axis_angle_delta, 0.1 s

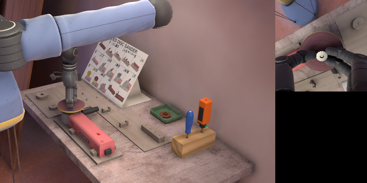R 506 21 99, 1 0 -100, 64 77 0, 21, tips 0 -23 158, 15 20 160, -15 21 160. Base. Camera -508 -1361 1026, 65 62 -45, 71 -71 5

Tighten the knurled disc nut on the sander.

position: 0.0 0.0 0.0; rotation: -0.13 0.21 0.97 2.1; gripper: 2.7; thumb: 0.0 -0.3 0.0; index: 0.0 0.4 0.0; middle: 0.0 0.4 0.0
base: 0.0 0.0 0.0
